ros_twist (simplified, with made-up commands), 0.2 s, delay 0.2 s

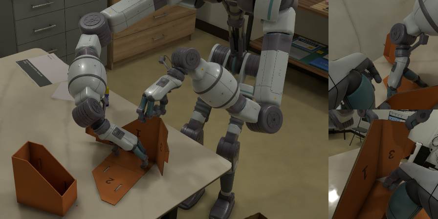R 740 -63 24, -31 3 -95, -3 100 4, 101, tips 23 -3 154, 30 119 155, 7 119 153. L 696 -10 188, 20 -3 -98, -97 15 -20, 33, tips 22 -22 139, 23 -97 141, 8 -55 93. Base. Camera 1993 700 1153, -76 -38 -53, -49 87 6

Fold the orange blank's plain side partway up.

right_twist: {linear: {x: 0.000, y: 0.000, z: 0.000}, angular: {x: 0.00, y: 0.00, z: 0.00}}
right_gripper: {position: 0.101}
right_thumb: {thumb_x: 0.000, thumb_y: 0.000, thumb_z: 0.000}
right_index: {index_x: 0.000, index_y: 0.000, index_z: 0.000}
right_middle: {middle_x: 0.000, middle_y: 0.000, middle_z: 0.000}
left_twist: {linear: {x: 0.136, y: 0.003, z: 0.015}, angular: {x: 0.00, y: 0.00, z: 0.00}}
left_gripper: {position: 0.035}
left_thumb: {thumb_x: 0.000, thumb_y: 0.000, thumb_z: 0.000}
left_index: {index_x: 0.000, index_y: 0.000, index_z: 0.000}
left_middle: {middle_x: 0.000, middle_y: 0.000, middle_z: 0.000}
cmd_vel: {linear: {x: 0.000, y: 0.000}, angular: {z: 0.00}}
